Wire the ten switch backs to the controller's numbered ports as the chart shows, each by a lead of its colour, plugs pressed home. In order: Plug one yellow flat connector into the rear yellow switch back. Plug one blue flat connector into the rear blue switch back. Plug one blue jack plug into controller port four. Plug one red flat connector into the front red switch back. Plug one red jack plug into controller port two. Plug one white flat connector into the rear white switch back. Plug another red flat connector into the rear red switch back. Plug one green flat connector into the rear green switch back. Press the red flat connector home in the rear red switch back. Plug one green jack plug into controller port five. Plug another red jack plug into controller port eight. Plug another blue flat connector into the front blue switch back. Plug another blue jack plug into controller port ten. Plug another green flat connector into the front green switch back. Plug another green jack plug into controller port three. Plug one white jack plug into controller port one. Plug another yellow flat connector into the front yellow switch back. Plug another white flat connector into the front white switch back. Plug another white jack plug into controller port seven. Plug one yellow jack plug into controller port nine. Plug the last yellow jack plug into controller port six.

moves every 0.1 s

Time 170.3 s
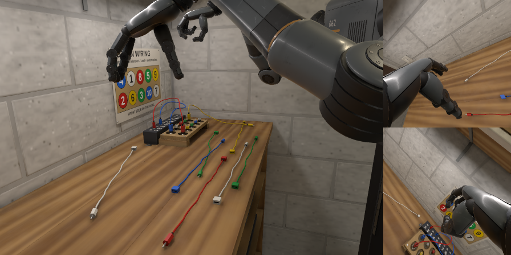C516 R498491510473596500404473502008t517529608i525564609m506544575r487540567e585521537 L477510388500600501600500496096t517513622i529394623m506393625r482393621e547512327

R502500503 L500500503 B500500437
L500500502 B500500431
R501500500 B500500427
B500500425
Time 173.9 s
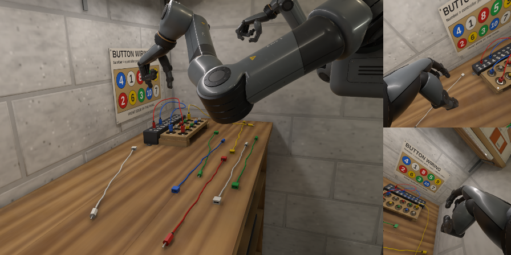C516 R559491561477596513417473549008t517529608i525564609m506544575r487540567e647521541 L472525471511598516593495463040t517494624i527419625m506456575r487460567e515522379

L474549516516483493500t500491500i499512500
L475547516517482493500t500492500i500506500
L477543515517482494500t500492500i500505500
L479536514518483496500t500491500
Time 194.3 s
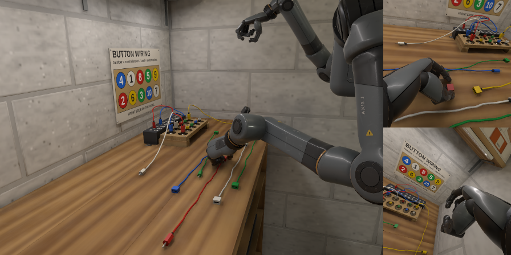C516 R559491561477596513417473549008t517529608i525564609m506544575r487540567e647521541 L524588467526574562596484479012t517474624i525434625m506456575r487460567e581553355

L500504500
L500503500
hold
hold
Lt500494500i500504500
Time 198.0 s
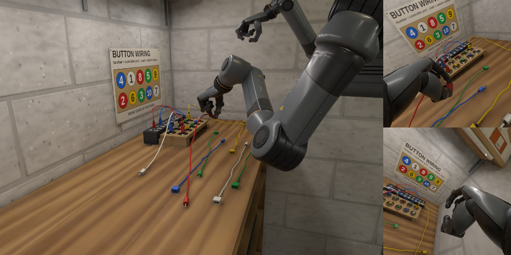C516 R559491561477596513417473549008t517529608i525564609m506544575r487540567e647521541 L517556496508596525580509440003t514467623i525439625m506455563r486457556e543549385

L493500533484519516500t504486496i499513495
L494501533485519517500t504484495i499516494
L495502532487519518500t504482494i498517493
L495502532489519520500t504480493i498519492
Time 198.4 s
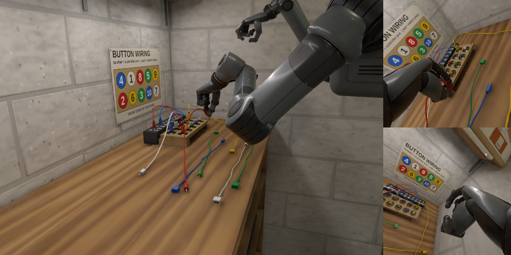C516 R559491561477596513417473549008t517529608i525564609m506544575r487540567e647521541 L514557510486599504556511418002t514466623i525440625m506455563r486457556e531539400

L495502532492519521500t505478492i498521491
L495503531493519521500t506478492
L495504530495519522500
L495504530497519522500
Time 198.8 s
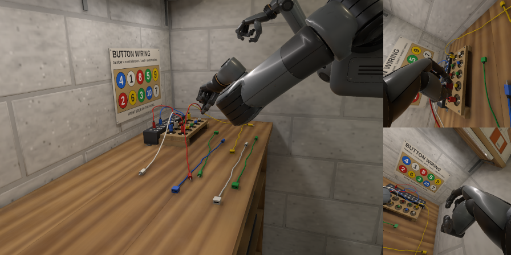C516 R559491561477596513417473549008t517529608i525564609m506544575r487540567e647521541 L511557522459591502530515406002t513466623i525440624m506455563r486457556e527530410

L495505529499520522500
L495505528500520522500
L493508527502518520500
L490511525503515516500
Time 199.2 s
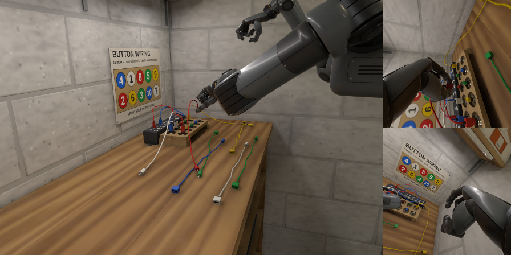C516 R559491561477596513417473549008t517529608i525564609m506544575r487540567e647521541 L507560537432571517495519402002t513466623i525440624m506455563r486457556e526526415

L485516523503512512500e503497510
L480519520503508508500e506498512
L477518516
L476516513501502500500
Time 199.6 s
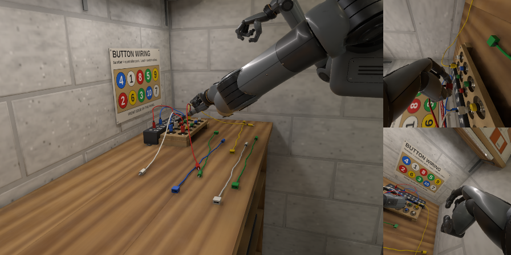C516 R559491561477596513417473549008t517529608i525564609m506544575r487540567e647521541 L498565545427563525484520403002t513466623i525440624m506455563r486457556e528524421

L477512511t508478492
L480507508
L485504505
L490502503t507481494i498518493
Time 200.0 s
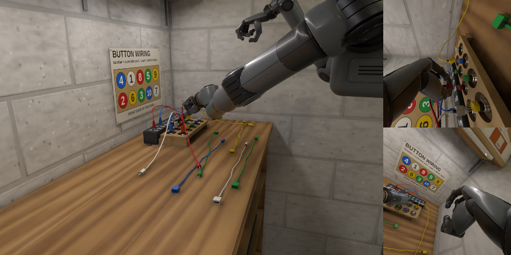C516 R559491561477596513417473549008t517529608i525564609m506544575r487540567e647521541 L489569549427563526483520404002t513466623i525440625m506455563r486457556e532523427

L494501502t507488497i499512496
Lt506490498i499510497
hold
Lt503489497
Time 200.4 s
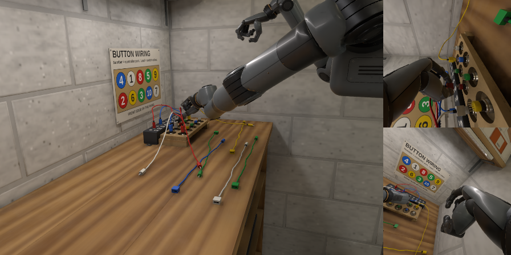C516 R559491561477596513417473549008t517529608i525564609m506544575r487540567e647521541 L488569549427563526483521404004t517467624i525439625m506455563r486457556e533522428

hold
hold
hold
L500502500500499500500
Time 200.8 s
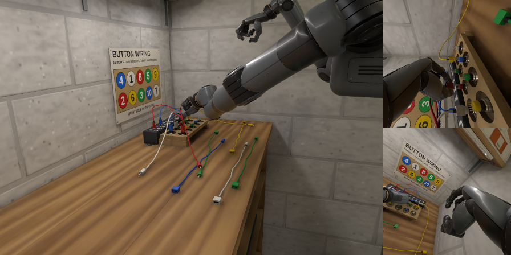C516 R559491561477596513417473549008t517529608i525564609m506544575r487540567e647521541 L488569549427563526483521404003t517467624i525439625m506455563r486457556e533522428

L500504500500498500500t501489497
L500504500500497500500
L500503500
L501502500501499500500
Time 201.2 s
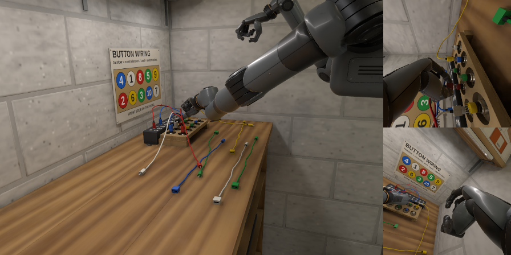C516 R559491561477596513417473549008t517529608i525564609m506544575r487540567e647521541 L488571549427563524486520403003t515467624i525439625m506455563r486457556e535523430

L500503499
L499503499503500499500
L499502499504500499500
L499503499504500499500
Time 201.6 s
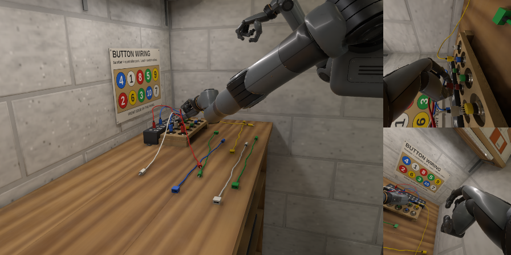C516 R559491560476596513417473549008t517529608i525564609m506544575r487540567e647521541 L488572549427563527487525404003t515467624i525439625m506455563r486457556e536524429

L498503500505500500500t503487496i499513495
L498503500504500500500t503485495i499515494
L498504500503500499500t504483494i499517493
L499504499503501499500t505481493i499518492
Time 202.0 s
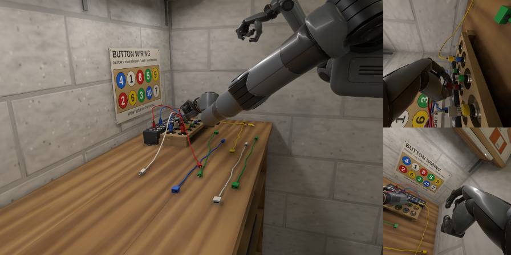C516 R559491560476596513417473549008t517529608i525564609m506544575r487540567e647521541 L488572549427562530487530406002t513466623i525440625m506455563r486457556e537525429

L499505499t506479493i498520492
L498504499501500500500t507478492i498521491
hold
Lt508480493
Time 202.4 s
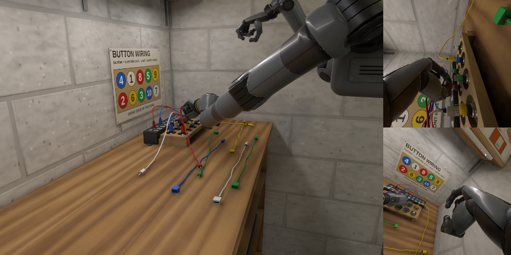C516 R559491560476596513417473549008t517529608i525564609m506544575r487540567e647521541 L488573549428561532487533406001t512465623i525440625m506455563r486457556e537526429

hold
L498503500500500499500
L498502499503500498500
L498502499505500498500
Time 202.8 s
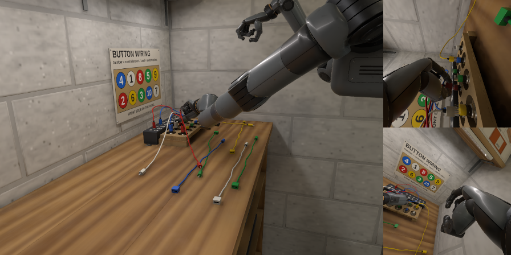C516 R559491560476596513417473549008t517529608i525564609m506544575r487540567e647521541 L488573549429561534487536407001t512465623i525440625m506455563r486457556e536526428

L498503499506500498500
L498503498506500497500
L497504499504500497500t509479493
L496506500502500497500t507480493
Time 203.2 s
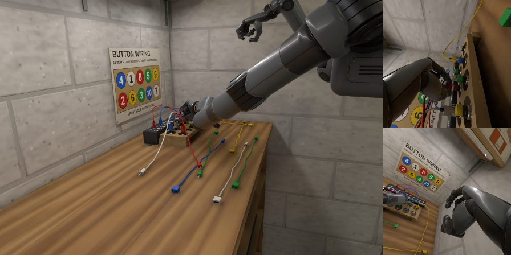C516 R559491560476596513417473549008t517529608i525564609m506544575r487540567e647521541 L488573549430561538488543410001t512465623i525440625m506455563r486457556e535526427

L496507500502500497500
L496508500502500497500
L496508499502500498500
L496508499501500498500
